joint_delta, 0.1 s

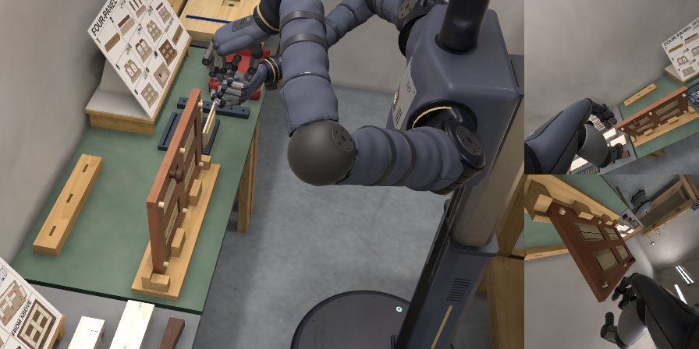R joints 29 66 -60 120 -76 -15 22, 546 -187 1119, 97 10 20, -2 94 -34, 11, tips 17 28 106, 18 66 108, 7 43 75, -10 40 66, -21 39 60. L joints 123 37 -82 114 89 -97 76, 458 99 1371, 0 0 -100, -100 0 0, 34, tips 15 -22 124, 24 -72 125, 7 -71 125, -10 -40 67, -22 -39 60. Torso joints 831. Camera 353 1106 2125, 3 -71 -71, -99 -9 5

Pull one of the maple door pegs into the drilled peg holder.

R522463434499522418580499t500500500i499501500m500500500r500500500l500500500 L501500500499501500499501t500500500i500500500m500500500r500499499l500500499 T499
